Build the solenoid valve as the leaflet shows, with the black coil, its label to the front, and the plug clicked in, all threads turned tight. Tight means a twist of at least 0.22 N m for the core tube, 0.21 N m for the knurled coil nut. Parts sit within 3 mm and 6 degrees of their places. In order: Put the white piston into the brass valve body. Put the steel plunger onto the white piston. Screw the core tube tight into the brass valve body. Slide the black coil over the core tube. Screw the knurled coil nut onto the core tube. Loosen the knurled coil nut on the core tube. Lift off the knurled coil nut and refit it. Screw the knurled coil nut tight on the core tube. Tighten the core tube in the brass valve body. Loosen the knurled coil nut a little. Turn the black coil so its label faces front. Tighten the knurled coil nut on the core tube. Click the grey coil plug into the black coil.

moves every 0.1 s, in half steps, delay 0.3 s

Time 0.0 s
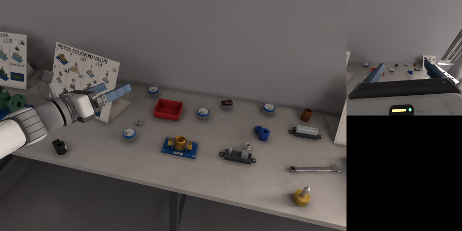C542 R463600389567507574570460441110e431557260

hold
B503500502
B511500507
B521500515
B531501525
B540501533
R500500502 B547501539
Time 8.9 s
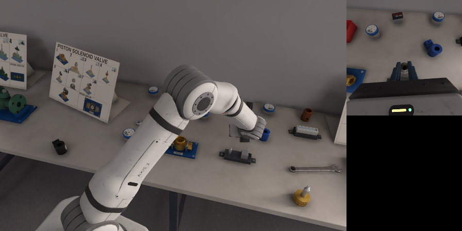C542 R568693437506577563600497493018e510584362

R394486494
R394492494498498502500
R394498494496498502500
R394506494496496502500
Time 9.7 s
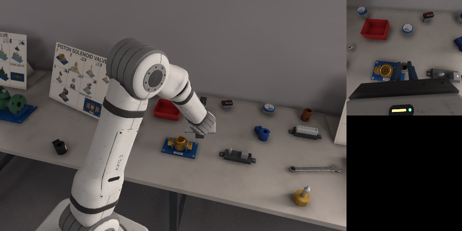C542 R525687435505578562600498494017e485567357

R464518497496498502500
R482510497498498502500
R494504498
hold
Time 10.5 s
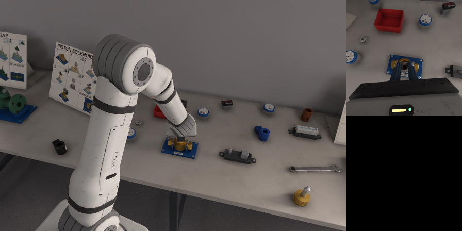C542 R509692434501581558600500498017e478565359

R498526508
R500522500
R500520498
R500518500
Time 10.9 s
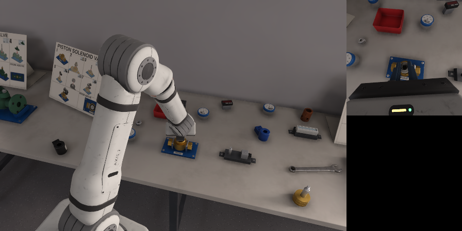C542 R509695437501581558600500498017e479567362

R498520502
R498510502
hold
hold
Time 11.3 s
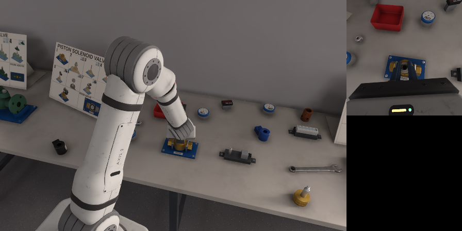C542 R509699437501581558600500498017e481569365

R498504500
R500500500498500502518
hold
hold
hold
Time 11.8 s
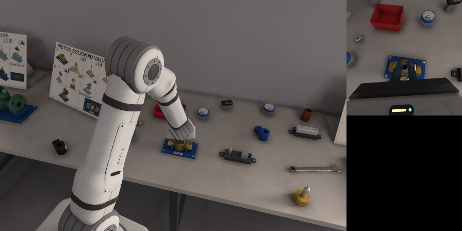C542 R509699437501581559600500498017e482570366

R500498500
hold
hold
hold
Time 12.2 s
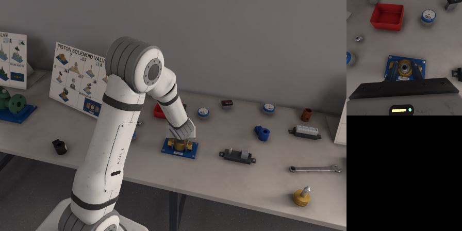C542 R509699437501582558600501498035e482570366

R504484498502500500519
R510468498502502498500
R532462491504508498500
R557466484506514496500
R583476477506518498500
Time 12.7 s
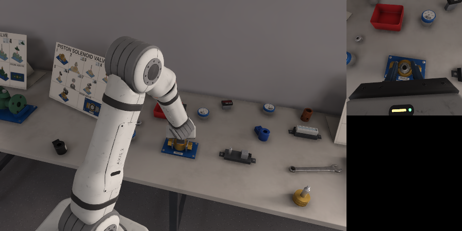C542 R509698437501581558600501498037e481569365

R599484472506520498500
R605496470504522498500
R605504470502522500500
R605510470502520500500
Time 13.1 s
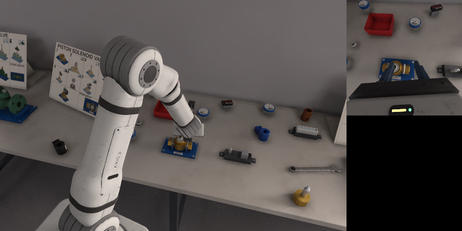C542 R520691434507579561599499490054e482567359

R603516468502518500500
R591522472502516500500
R575524477500514500500
R553524484500510500500
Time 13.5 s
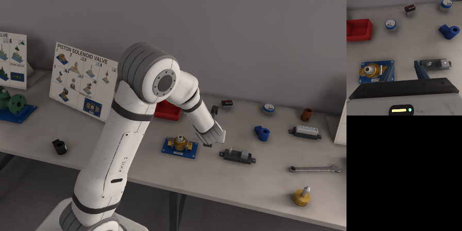C542 R542692428517578561597499475054e491570357

R534520489500506500500
R516512495
R506502498500502500500
hold
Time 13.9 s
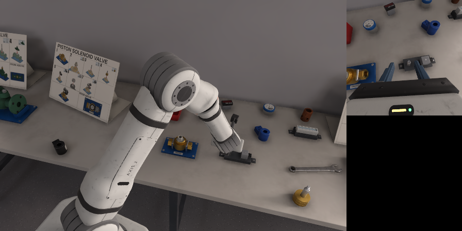C542 R558697423522577559594500466054e501575357

hold
R504516508
R509534514500500500475
R509544520
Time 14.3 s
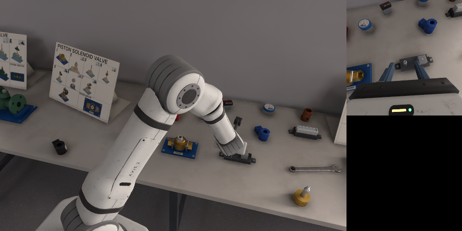C542 R560698422522577559593500464054e502576357

R509542518
R507534516
R504528512
R502516506
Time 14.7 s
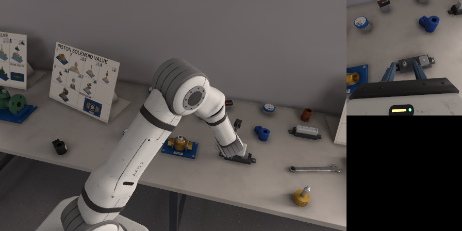C542 R561704424522578559593500464042e506580360

R500504502
hold
R500498500500500500471
R500500500
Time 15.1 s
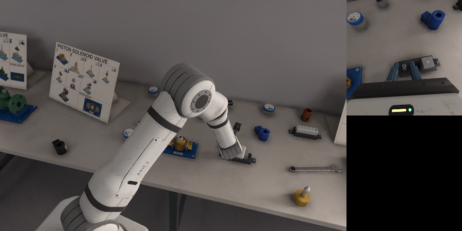C542 R562710427522578559593500464029e509584364

hold
hold
hold
hold
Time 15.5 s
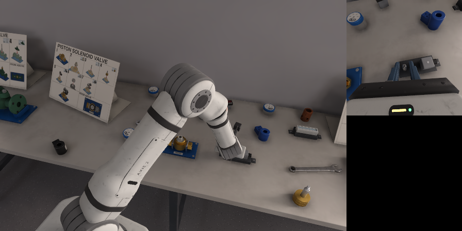C542 R562710427522577559593500464021e509584364

hold
hold
R500484500
R500468500
R496456500500500498500
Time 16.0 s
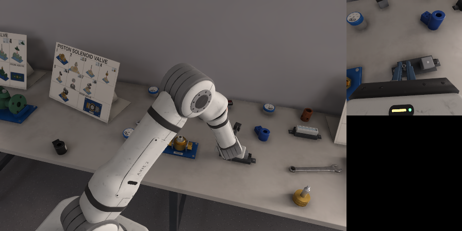C542 R562710427523577559593500464011e509584364

R488454500502500498500
R470446505504502496500
R448438508504502496500
R424438511504500496500
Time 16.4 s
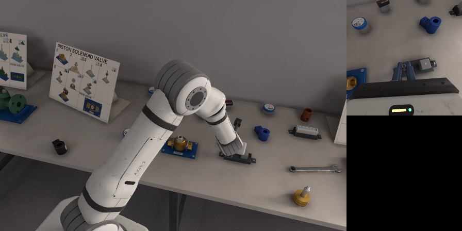C542 R562703427523577559593499464011e506581362

R406446514504498498500
R397460516502496500500
R391470516500492502500
R389480516500490502500
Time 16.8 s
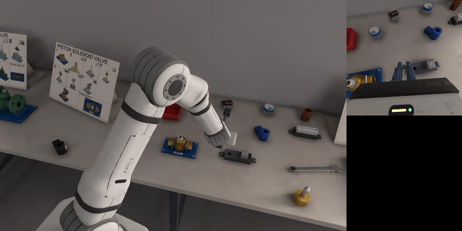C542 R550691429526575561593498463011e495572358

R389488516498490502500
R394500514498490504500
R406508514496492504500
R432516509496494504500
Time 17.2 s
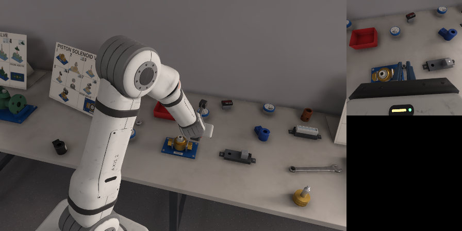C542 R527685432523575563595498468011e481565355

R456518506496494504500
R480512503
hold
hold
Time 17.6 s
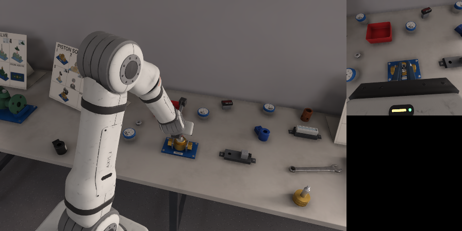C542 R510687435518577561596500473011e473563356

hold
R504510510
R505518518
R505522514
R502518506
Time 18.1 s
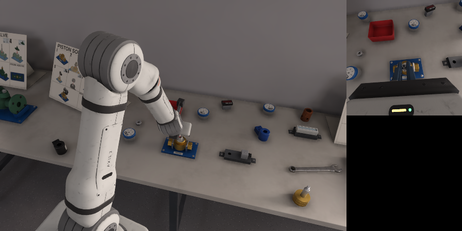C542 R508688435516577561597500474011e473563357

R500518498
R500518500
R500512500
hold
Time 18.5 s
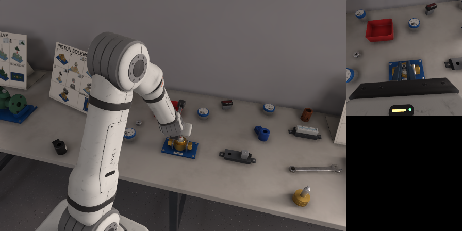C542 R509692438516577561597500474011e475566361

hold
R500502500
R500502500498500500518
hold
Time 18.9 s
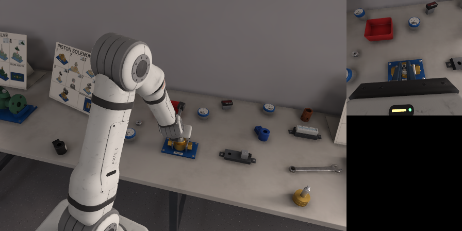C542 R509694438516577562597500474011e476567363

hold
R500500500
hold
hold
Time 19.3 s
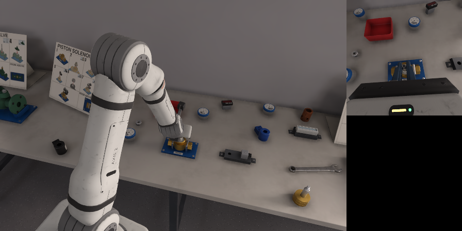C542 R509694438516577561597500474013e476567363

hold
hold
R500480500500500500520
R502460498500502500540
R506442496500504498540
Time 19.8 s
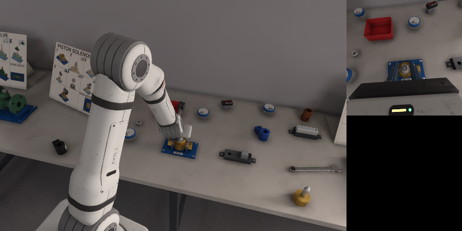C542 R509694438516577561597500474029e476567363

R512438494500506496540
R529440485500514496540
R547446474498522494540
R567456463494530494540
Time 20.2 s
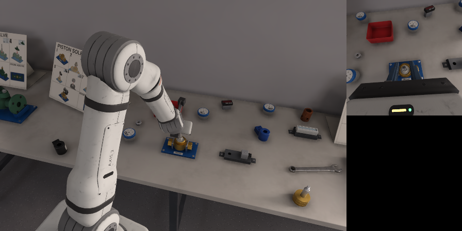C542 R510687437517577561596500473029e472563357

R580468457490534496540
R586478453490536500533
R586486451488538502500
R586492451488536504500
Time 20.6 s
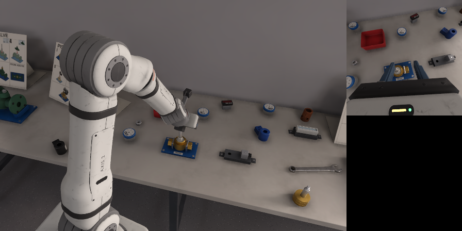C542 R519676432529578556591495459056e468559348

R584496453488536506500
R584500451488536506500
R582504451486536509500
R580508451488536510500
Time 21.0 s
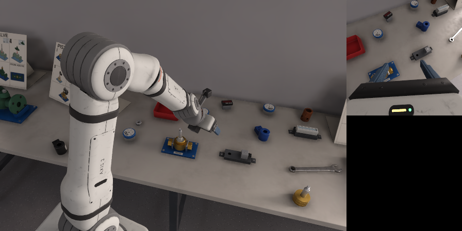C542 R536673422541582541578492438089e470559346

R580510451488536510500
R580510451490534510500
R580512451490534512500
R578514451493534514500
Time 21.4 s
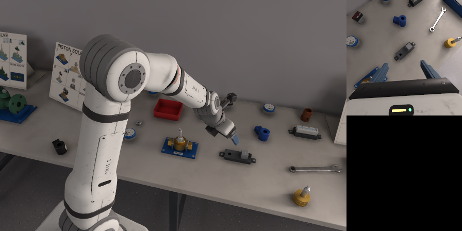C542 R553673412543587523560491420089e477562348

R578516453493534514500
R578516453495534516500
R580518453497534516500
R582520451499534518500
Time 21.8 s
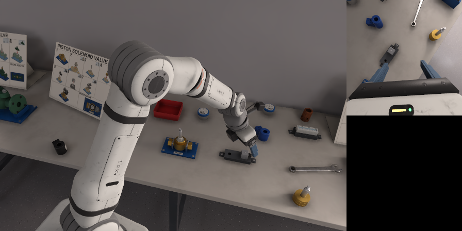C542 R570676402538592506539490409089e488566351

R582522451501534518500
R584524453503532518500
R584526453503532518500
R586528453505530520500
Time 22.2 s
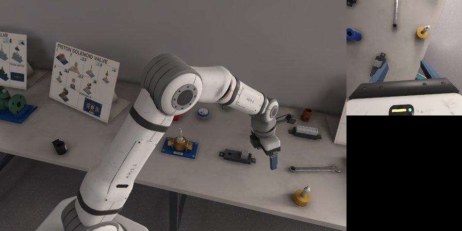C542 R587680392526596496517491402089e503575353

R584530455509528518500
R573528461509522514500
R557524468508518510500
R541520476506512508500
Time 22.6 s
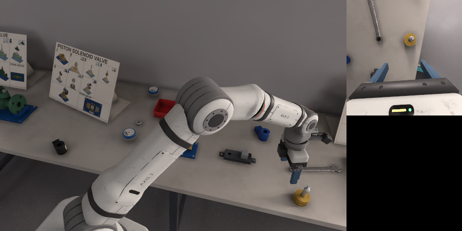C542 R604685382511599494495494400089e520588352

R531516483504508506500
R518510491502504504500
hold
hold
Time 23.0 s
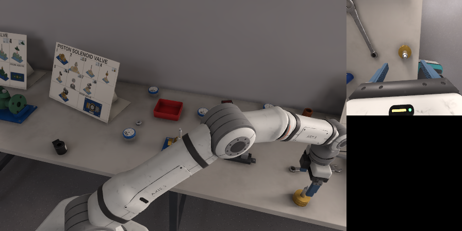C542 R617691375502600499481499402089e532601348

hold
R502518500500500500482
R504538500
R504558500
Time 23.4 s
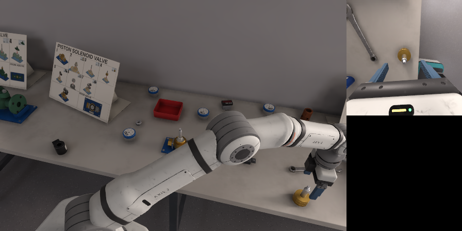C542 R619692374500600500479500402089e534605348

R502568500
R500568500
R500560500
R500546500
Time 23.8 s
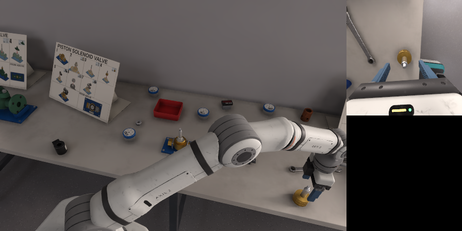C542 R620699374500600500479500402075e536608348

R498532500
R500518500
hold
hold
